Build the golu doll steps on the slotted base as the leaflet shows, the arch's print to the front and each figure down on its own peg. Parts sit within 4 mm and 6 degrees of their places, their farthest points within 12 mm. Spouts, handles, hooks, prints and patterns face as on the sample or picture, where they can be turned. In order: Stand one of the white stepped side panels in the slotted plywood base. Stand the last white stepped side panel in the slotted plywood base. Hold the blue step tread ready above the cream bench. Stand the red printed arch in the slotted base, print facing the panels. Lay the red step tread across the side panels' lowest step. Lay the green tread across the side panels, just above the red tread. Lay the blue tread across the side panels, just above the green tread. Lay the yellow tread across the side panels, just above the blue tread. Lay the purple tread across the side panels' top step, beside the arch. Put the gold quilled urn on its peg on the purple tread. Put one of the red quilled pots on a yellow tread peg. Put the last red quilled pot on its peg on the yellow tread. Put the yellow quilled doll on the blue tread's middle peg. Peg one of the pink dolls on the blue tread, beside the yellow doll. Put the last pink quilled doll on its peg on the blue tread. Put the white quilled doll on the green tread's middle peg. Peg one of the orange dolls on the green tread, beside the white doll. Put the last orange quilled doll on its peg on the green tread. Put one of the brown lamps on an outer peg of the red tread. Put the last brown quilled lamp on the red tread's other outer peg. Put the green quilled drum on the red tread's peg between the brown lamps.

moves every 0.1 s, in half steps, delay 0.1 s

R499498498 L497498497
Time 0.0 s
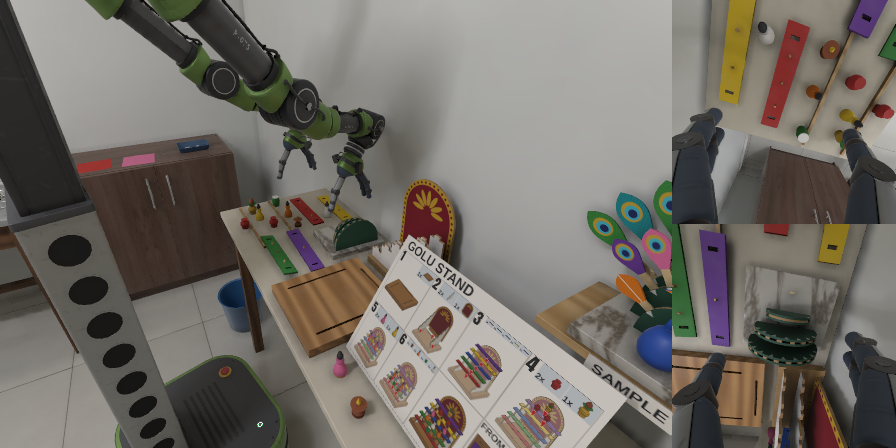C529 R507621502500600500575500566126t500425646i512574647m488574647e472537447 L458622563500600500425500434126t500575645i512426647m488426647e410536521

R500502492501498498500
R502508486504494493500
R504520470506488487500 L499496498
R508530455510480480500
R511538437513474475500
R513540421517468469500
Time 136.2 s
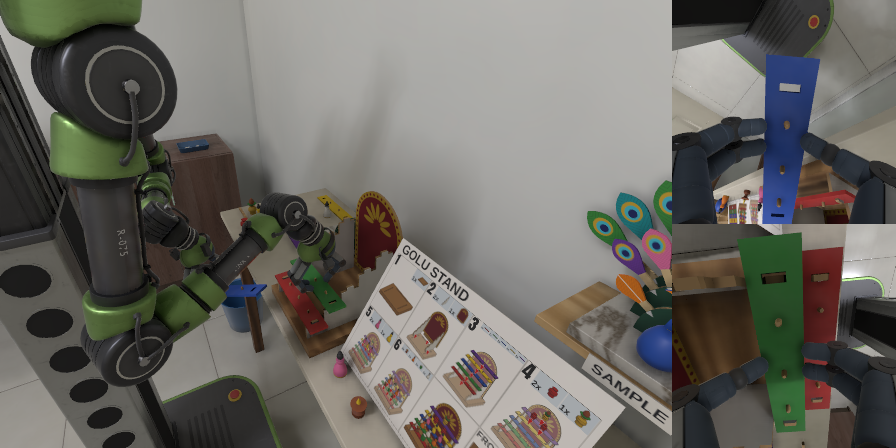C529 R486638419499600500413500451032t500476628i512525630m488525631e418605346 L419649425526594480540508591031t500524629i512475631m488476631e359597497

R499500498
R499494498
R501490498
R501488498
R498490499
R498494499
Li500505498m500505499
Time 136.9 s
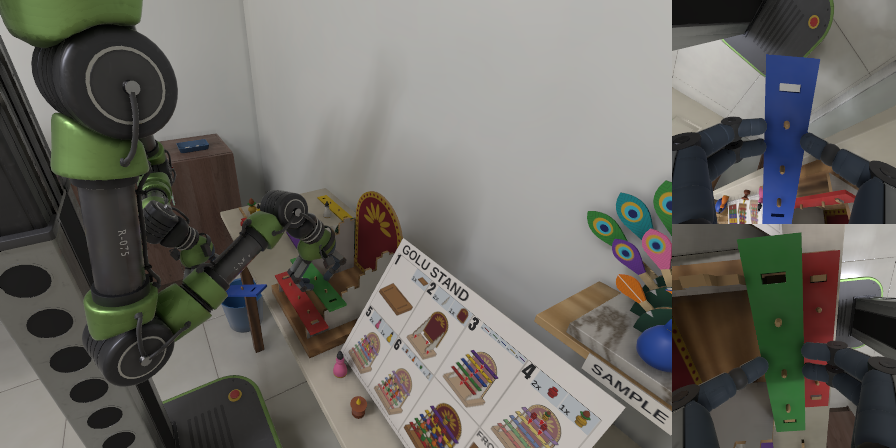C529 R487637419499600500413499451032t500476628i512525630m488525631e419605346 L419649425526594480540508591031t500524629i512475631m488476631e359597497

hold
hold
R499496498504500501500
R497494497508500502500
R495492497509502505500
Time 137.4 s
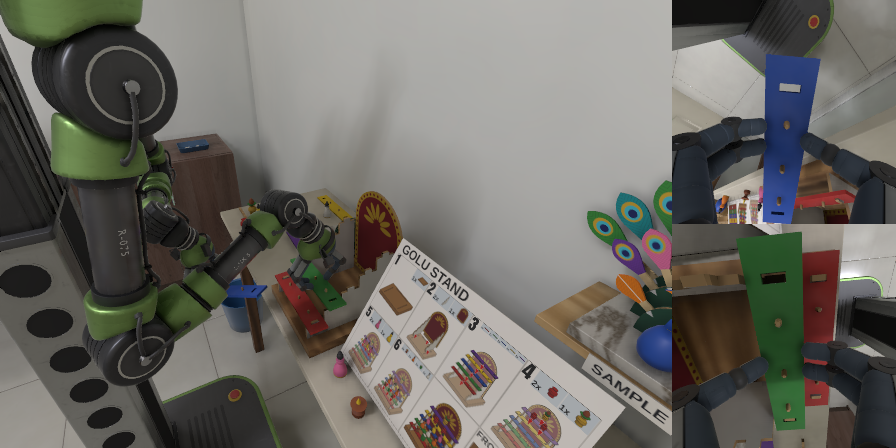C529 R487636419499600501413500451032t500476628i512525630m488525631e419605346 L419649425526594480540508591031t500524629i512475631m488476631e359597497

R495492497509502505500t500508496i500495499m500495499
R497494497i500494498m500497499
hold
R499498498502498501500i500491497
hold
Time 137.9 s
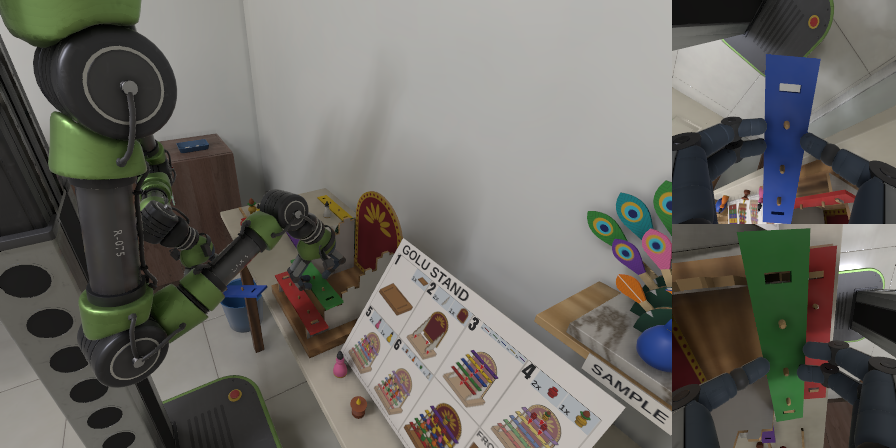C529 R486635419497600506412500452028t500478627i512527632m488519629e417604346 L419649425526594480540508591031t500524629i512475631m488476631e359597497

hold
hold
R499500498501500504500
R501500498502498509500
R502498499504498516500
R503498497505496520500
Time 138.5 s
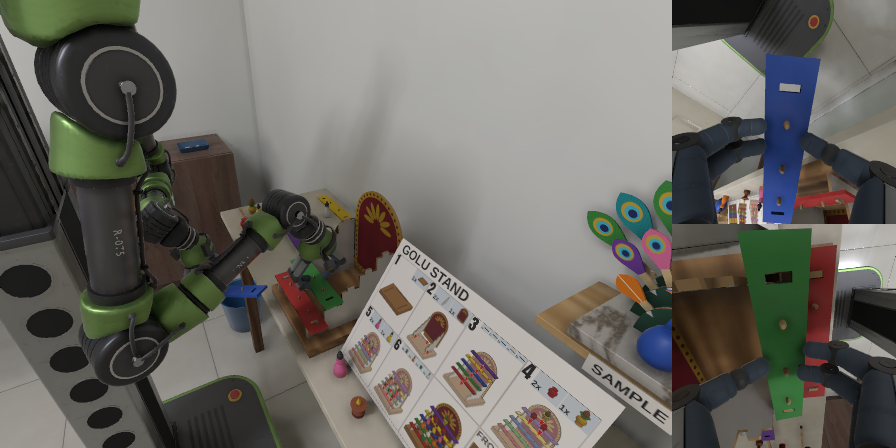C529 R486635419494600507413498451028t500478627i512527632m488519628e417605346 L419649425526594480540508591031t500524629i512475631m488476631e359597497

R503498497507496520500t500506498i500490495
R503498497506496516500
hold
R501498498501498504500
hold
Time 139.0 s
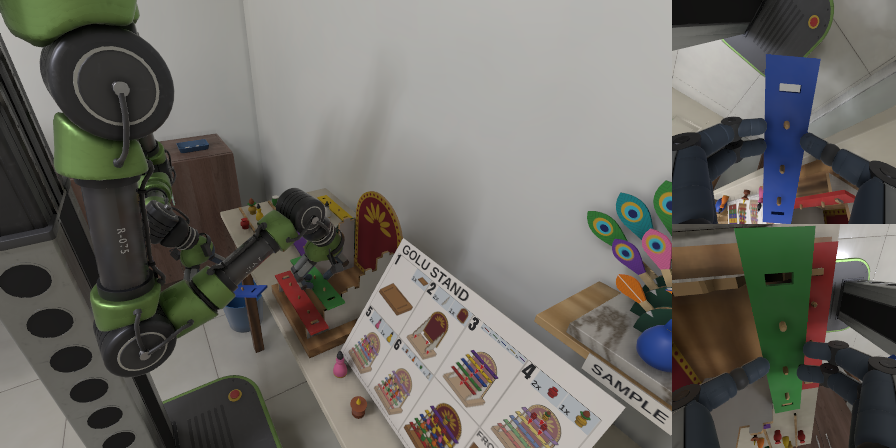C529 R487635419483598510414490450028t500477628i512527632m488519628e418605351 L419649425526594480540508591031t500524629i512475631m488476631e359597497

hold
hold
R498502499500498500500
R499506502
R499510502
R498512501500498500500
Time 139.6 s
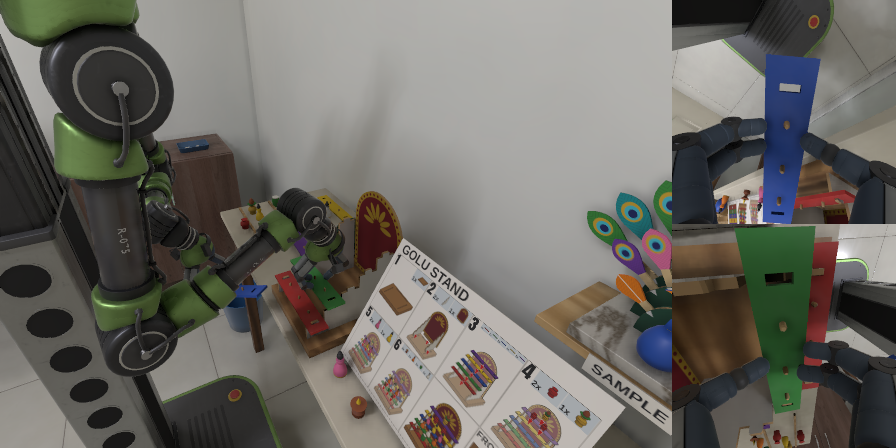C529 R487635419482598510414490449028t500477628i512527632m488519628e419606351 L419649425526594480540508591031t500524629i512475631m488476631e359597497

R498512501
R498510499
R498508499
hold
hold
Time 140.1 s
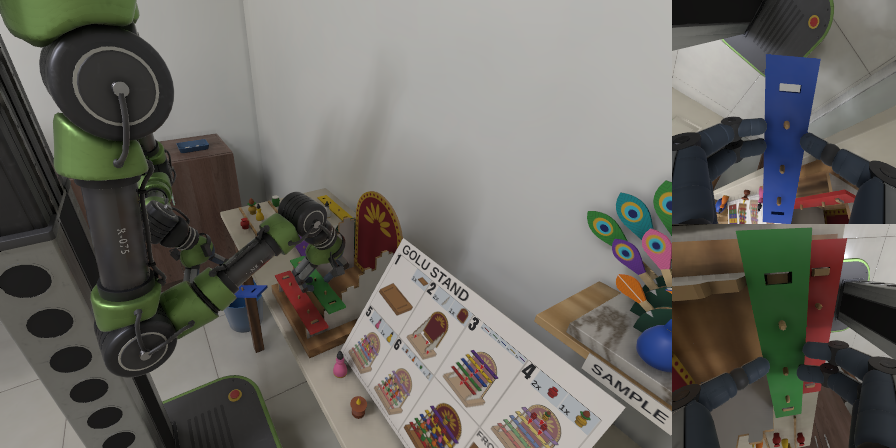C529 R487638419482598510415490449028t500477628i512526632m488519628e419606351 L419649425526594480540508591031t500524629i512475631m488476631e359597497

hold
hold
R499504498
R499510498t500506498
R499514498
R499516498
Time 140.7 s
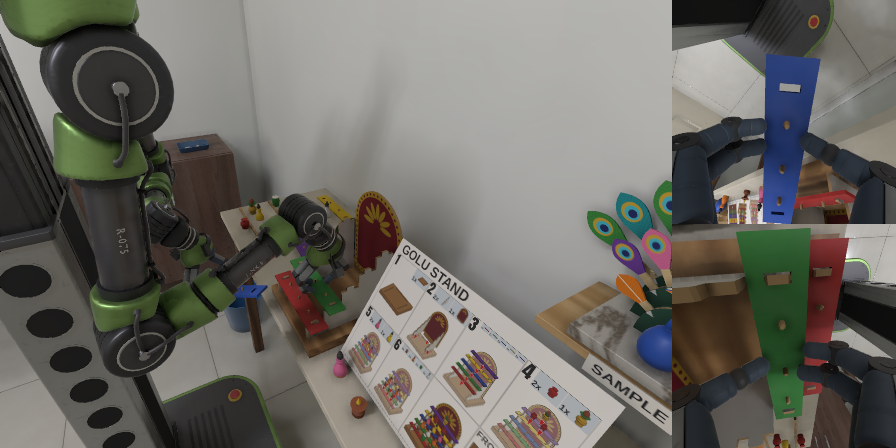C529 R487638419482598510415490449028t500477628i512526631m488519628e418605351 L419649425526594480540508591031t500524629i512475631m488476631e359597497

hold
R497510497
R497504497
R497498497t500504499
hold
R497498497
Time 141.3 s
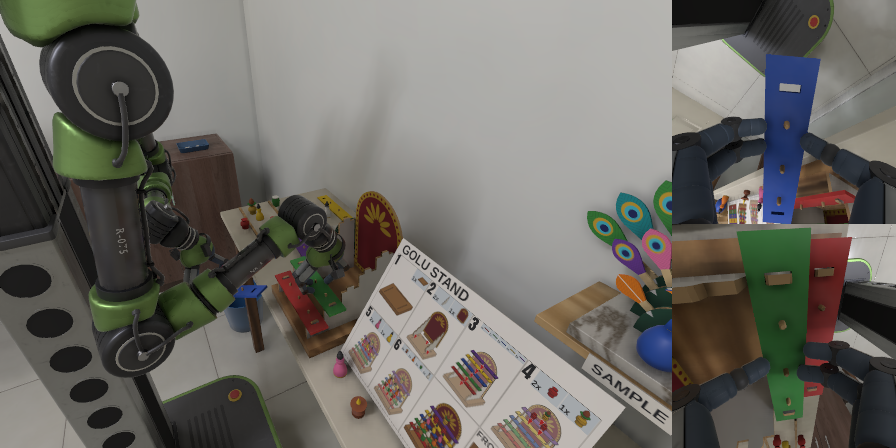C529 R487639419483598510415490449028t500478627i512527631m488519628e418605351 L419649425526594480540508591031t500524629i512475631m488476631e359597497

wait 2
Rt500503499i500495498
Rt500501500i500501500
Rt500499500i500502500m500502500
Rt500497500i500504500m500503500
Rt500496500i500505500m500505500
Rt500493501i500506501m500509501
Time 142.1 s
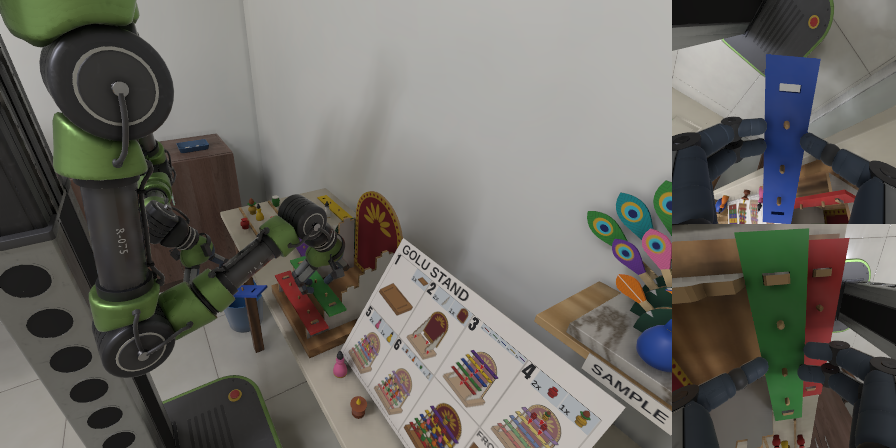C529 R487639419482598510415490449031t500476628i512528631m488521629e418605351 L419649425526594480540508591031t500524629i512475631m488476631e359597497

Rt500492501i500502499m500508501
Rm500506501
Rt500498501m500504501
hold
R501490498 L504496499500502500500
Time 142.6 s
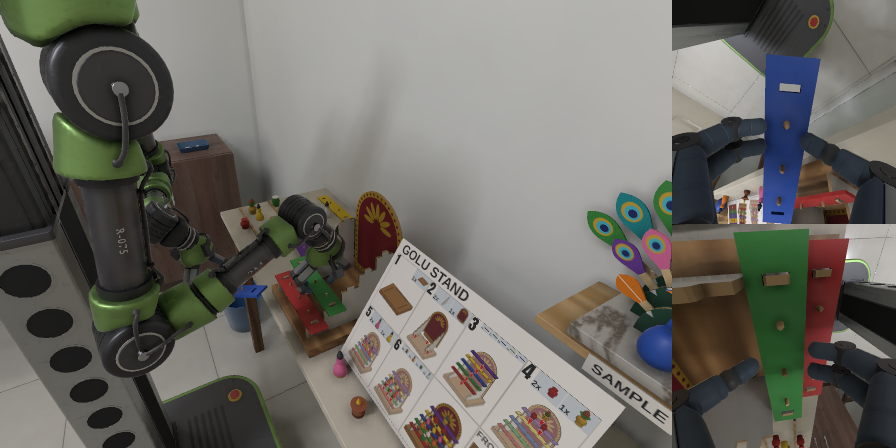C529 R487639419482598509415489449046t500467629i512531630m488530630e418605351 L419649425526594480540508591031t500524629i512475631m488476631e359597497

R501474498 L516488502501506502500
R500454500 L536474504503510505500
R500434500 L561458506507518506500
R505414497500502500500 L585444508508524508500
R515394490501506502500 L603432509512530509500
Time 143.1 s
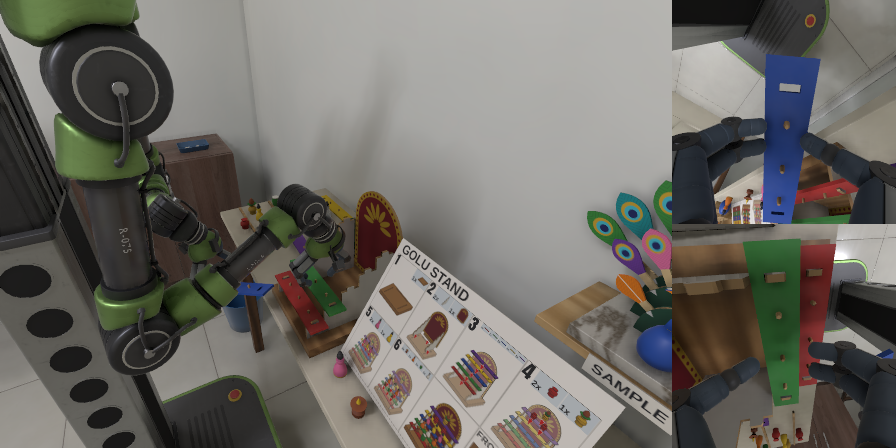C529 R487631419482598510415490449046t500468629i512531630m488531630e420606352 L425645426522595480546508588031t500524629i512475631m488476631e356598493

R534384480503514503500 L617426513514534510500
R556382469507520504500 L622422514514536510500
R576392456510526503500 L626424515516536509500
R592404444512530501500 L626426515516536509500
R599418433513532499500 L626430515516536509500
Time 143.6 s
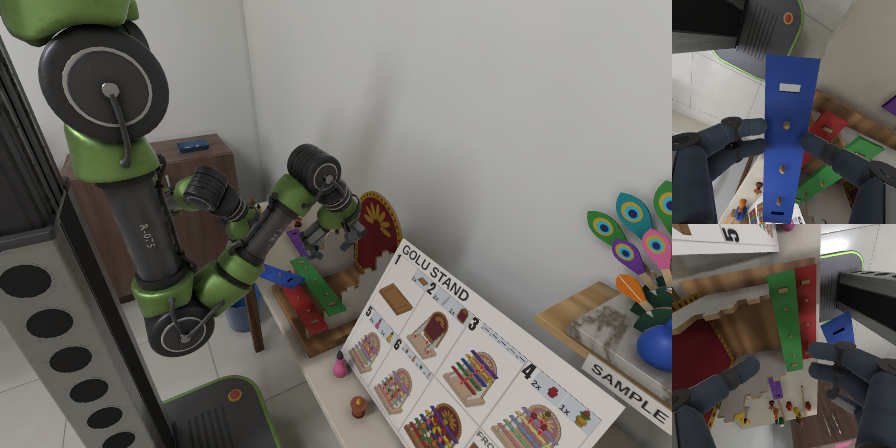C529 R496609414482597516409490459046t500468629i512531630m488531630e431607362 L449630428510598484565505576031t500524629i512475631m488476631e362605470

R601424426513534497500 L628434516516536509500
R597432423514534493500 L630446518517536507500
R591436423515534492500 L633462521517536505500
R578446432513530491500 L622488522515532504500
R560458446510524492500 L604518522514524504500
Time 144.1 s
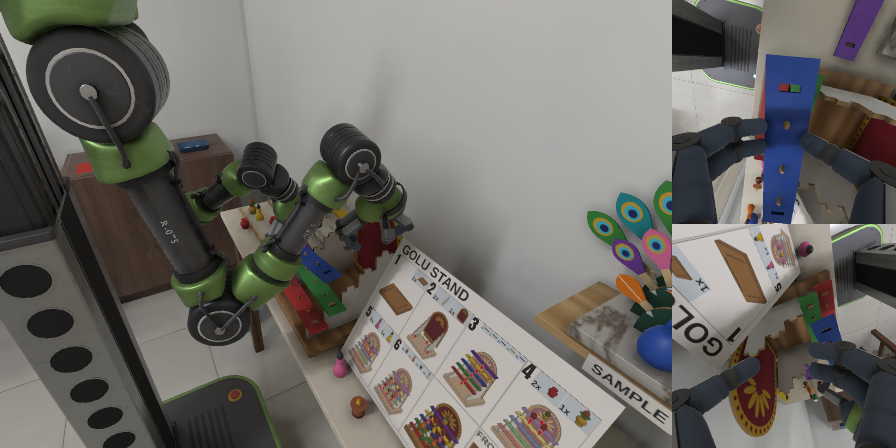C529 R517595399490595530402496480046t500468629i512531630m488531630e448606367 L476619432502600494582502557031t500524629i512475631m488476631e388606454

R538472465506516493500 L576538518508516502500m500505497
R517484482 L548546515504508499500
L524538511
L507524506501502498500
hold
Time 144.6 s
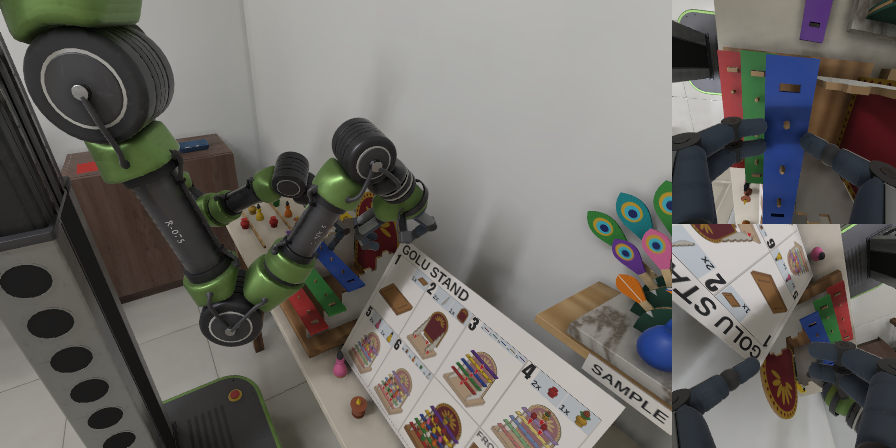C529 R524590393496594534401500489046t500468629i512531630m488531630e454604365 L489626435500600499587501549031t500524629i512475631m488476631e399605452

R498500499500500500500
hold
hold
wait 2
R495498503
L498498501
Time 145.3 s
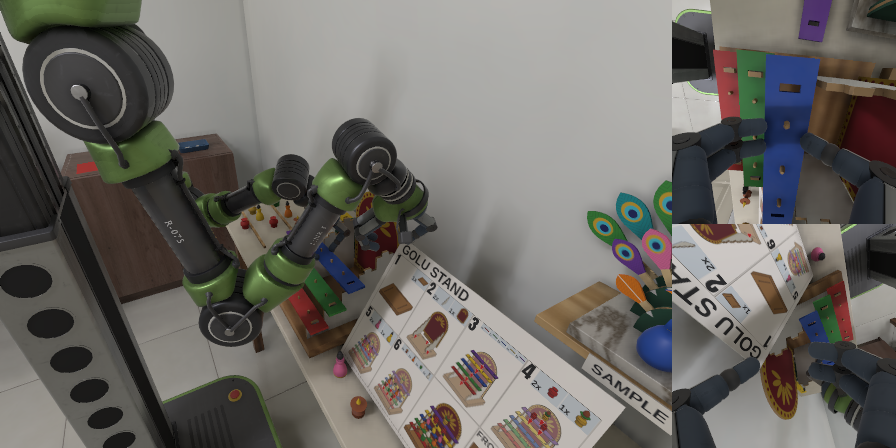C529 R524590393496594534401500489046t500468629i512531630m488531630e454604365 L489627435500600499587501549031t500524629i512475631m488476631e398605452

R495496503
hold
hold
L496498501
hold
L498500501
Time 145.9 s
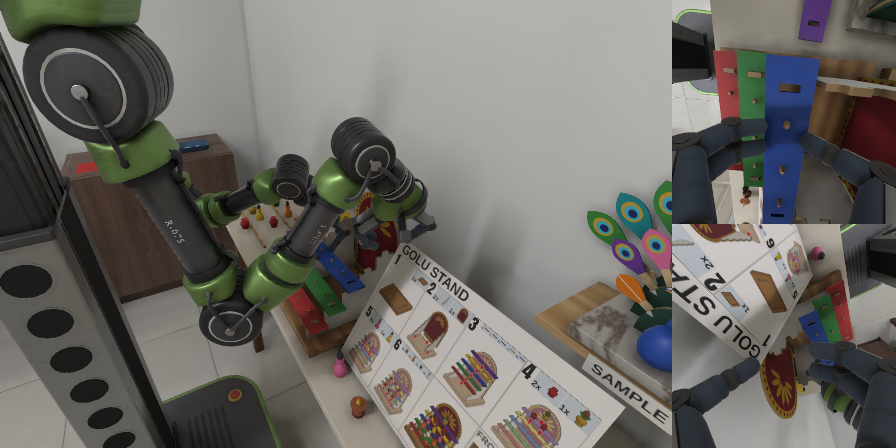C529 R523590393496594534401500489046t500468629i512531630m488531630e454604365 L489627435500600499587501549031t500524629i512475631m488476631e398605452

L498504506502500501500
L499508510502502501500
L499512510
L500516508502502501500
L498516506
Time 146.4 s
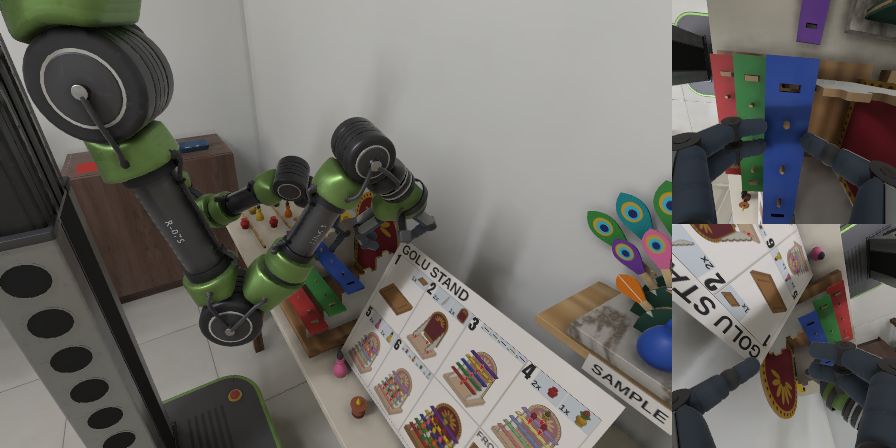C529 R523590393496594534401500489046t500468629i512531630m488531630e454604365 L489628437500600500588500548031t500524629i512475631m488476631e398605452

L497514503
L498510501
hold
hold
hold
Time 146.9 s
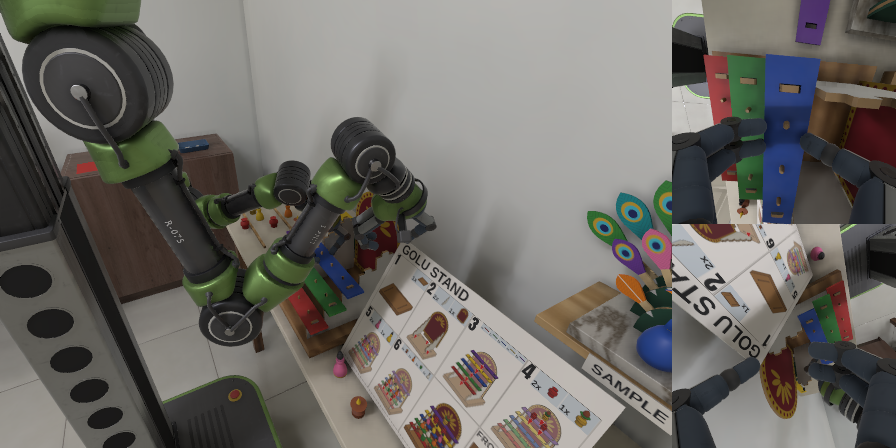C529 R523590393496594534401500489046t500468629i512531630m488531630e454604365 L489631437499600501588500548031t500524628i512475631m488475631e397605453

L498504499
L498510501
L498514501
L498518501
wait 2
L496506501
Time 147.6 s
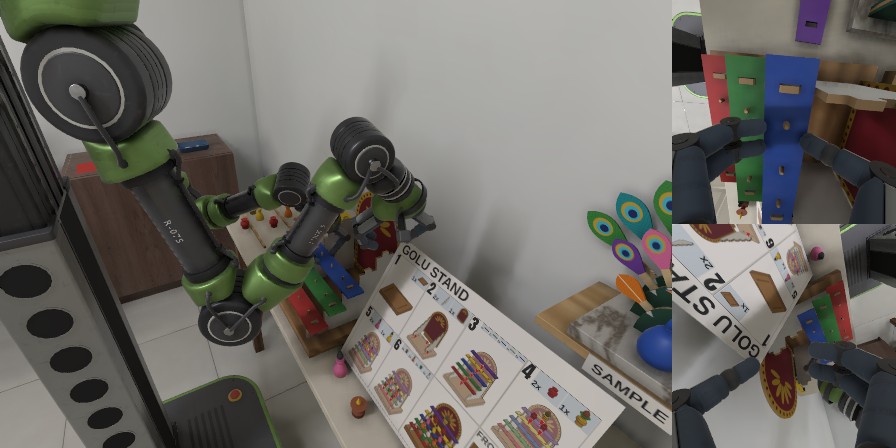C529 R523590393496594534401500489046t500468629i512531630m488531630e454604365 L489632437500600501588500548031t500524628i512475630m488475630e397605453

L496500501
hold
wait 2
Lt500495499i500504499m500504500
Lt500498500i500501500m500501500
Lt500501500i500499500m500499500
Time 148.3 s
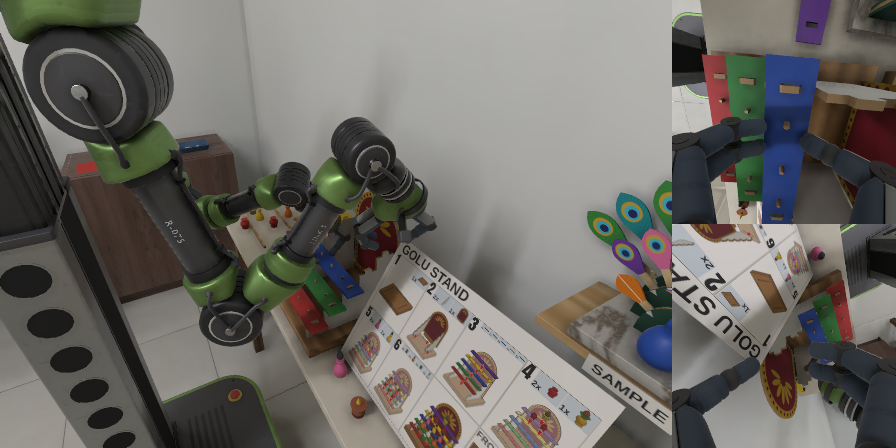C529 R523590393496594534401500489046t500468629i512531630m488531630e454604365 L489631437500600501588500548032t500524628i512475630m488475630e397605453

Lt500502500i500497500m500497500
Lt500504500i500496500m500496500
Lt500505500i500495500m500495500
Lt500507501i500496500
Lt500507501m500497500
hold
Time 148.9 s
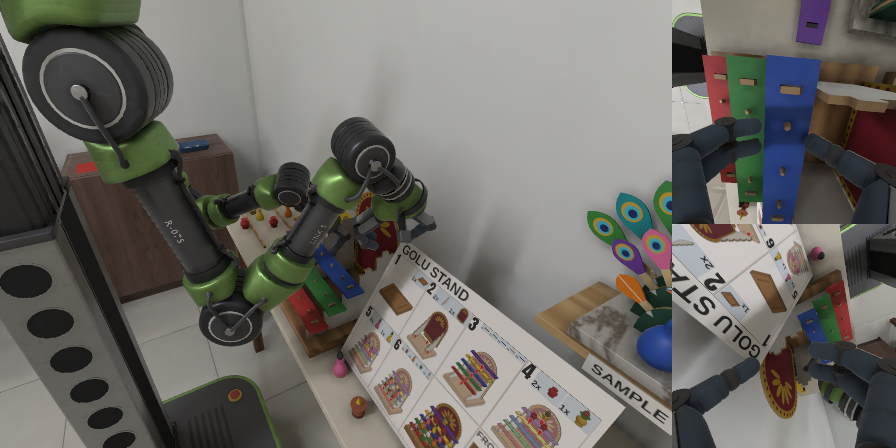C529 R523590393496594534401500489046t500468629i512531630m488531630e454604365 L489632437499600501588500548042t500529628i512470630m488470630e396605453

Lt500501501
L498496499
L498482499
L498466499
L498444501
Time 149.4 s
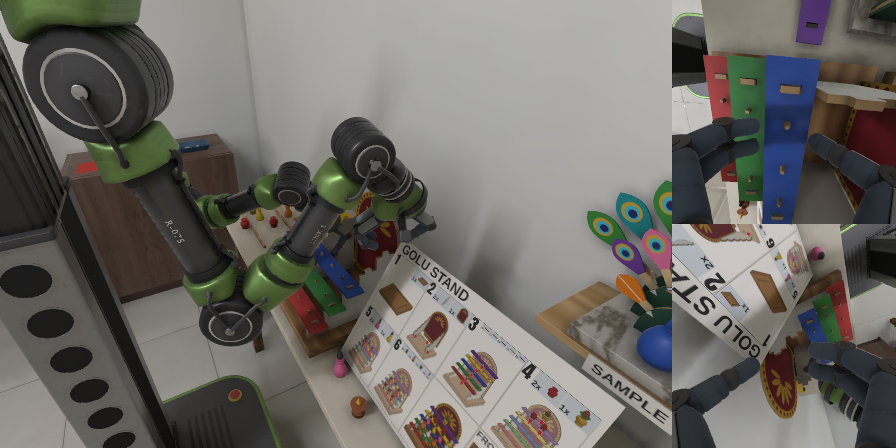C529 R523590393496594534401500489046t500468629i512531630m488531630e454604365 L489631437499600501588500548046t500533630i512469630m488469630e397605453

L498430506498498499500t500496500i500504500m500504500
L500424525496494499500t500495500i500505500m500505500
L502428548494486500500t500495500i500505500
L505442582492476500500t500495500i500505500m500505500
L507458612488468499500t500495500i500505500m500505500
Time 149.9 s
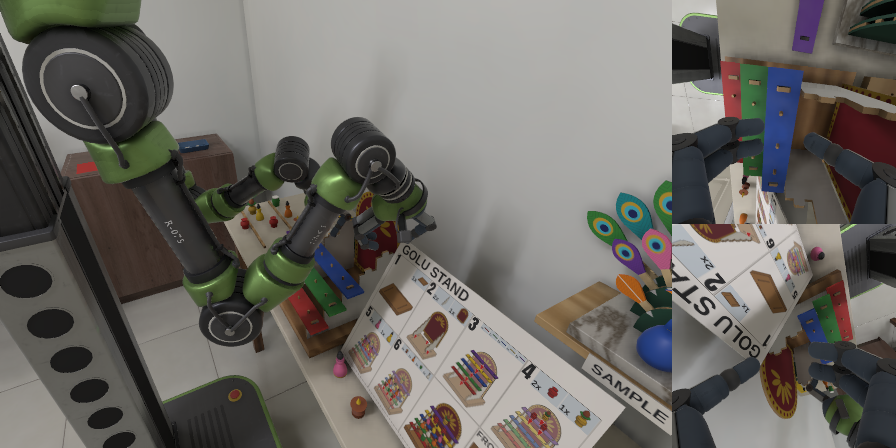C529 R523590393496594534401500489046t500468629i512531630m488531630e454604365 L490617441500600498585501552037t500528630i512474630m488473630e401604452

L508476633486464498500t500495500i500505500m500505500
L508490641485460496500t500495500i500505500m500505500
L509500643485460496500t500495500i500505500m500505500
L509508643485460494500t500495500i500505500m500505500
L509514643486460492500t500495500i500505500m500505500
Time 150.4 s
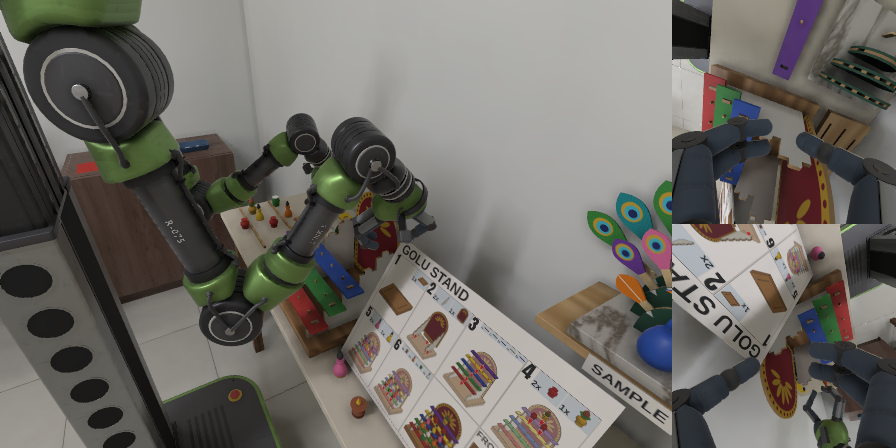C529 R523590394496594534401500489046t500468629i512531630m488531630e454604365 L492614468503599488569507572021t500520629i512481630m488481630e405603459

L508518641486458492500t500495500i500505500m500505500
L508522641486458492500t500495500i500505500m500505500
L508524639488458491500t500495500i500505500m500505500
L508526639488460491500t500499500i500501500m500500501
L508528639489460489500t500497498i500502499m500501499
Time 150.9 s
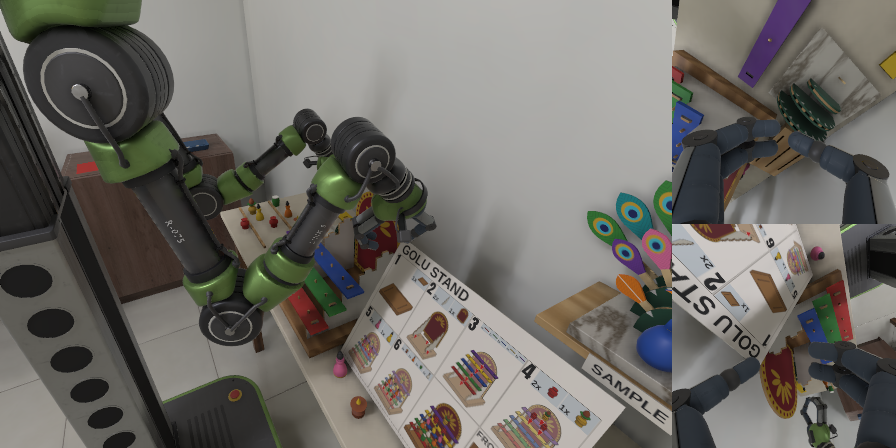C529 R523590394496594534401500489046t500468629i512531630m488531630e454604365 L495618496513597480547512588007t500512629i512488630m488488630e407602467

L508530639489460489500t500499500i500502500m500502500
L509532637490458489500t500498499i500502499m500502499
L509536635491458487500t500496498i500503499m500503499
L509538635491458487500t500494497i500504498m500504498
L508542633492460485500t500501501i500500501m500501501
